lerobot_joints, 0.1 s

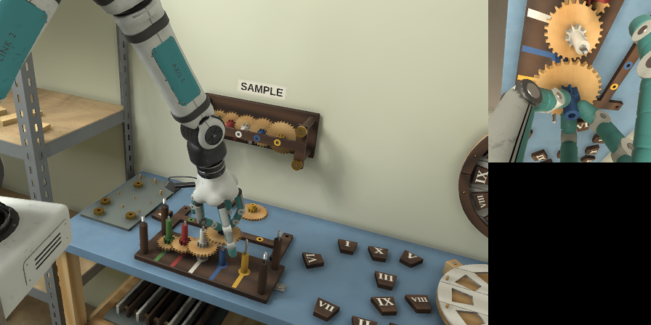R joints 43 25 125 0 16 7, 411 -332 132, 18 -17 -97, 62 -75 24, 11, tips 0 -12 143, 89 -29 145, 9 11 145, -9 11 145, -89 -29 145. Torso joints 778. Base. Camera -422 -462 688, 90 10 -43, 14 -99 6
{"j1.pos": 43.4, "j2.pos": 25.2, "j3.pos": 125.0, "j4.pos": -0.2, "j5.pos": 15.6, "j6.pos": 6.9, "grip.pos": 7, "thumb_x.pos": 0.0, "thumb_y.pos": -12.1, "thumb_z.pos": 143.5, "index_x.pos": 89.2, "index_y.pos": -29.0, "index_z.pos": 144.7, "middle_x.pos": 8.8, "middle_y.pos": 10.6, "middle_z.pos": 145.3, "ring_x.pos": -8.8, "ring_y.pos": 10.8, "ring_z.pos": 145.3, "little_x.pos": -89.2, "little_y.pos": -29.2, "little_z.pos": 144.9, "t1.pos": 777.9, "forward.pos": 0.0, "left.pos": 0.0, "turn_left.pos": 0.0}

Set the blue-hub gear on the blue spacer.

{"j1.pos": 43.5, "j2.pos": 26.3, "j3.pos": 124.6, "j4.pos": 0.8, "j5.pos": 15.1, "j6.pos": 5.9, "grip.pos": 0, "thumb_x.pos": 0.0, "thumb_y.pos": -5.9, "thumb_z.pos": 139.6, "index_x.pos": 89.3, "index_y.pos": -29.0, "index_z.pos": 144.6, "middle_x.pos": 1.8, "middle_y.pos": 6.5, "middle_z.pos": 141.3, "ring_x.pos": -2.9, "ring_y.pos": 5.5, "ring_z.pos": 141.1, "little_x.pos": -88.8, "little_y.pos": -29.2, "little_z.pos": 144.8, "t1.pos": 777.8, "forward.pos": 0.0, "left.pos": 0.2, "turn_left.pos": 0.0}
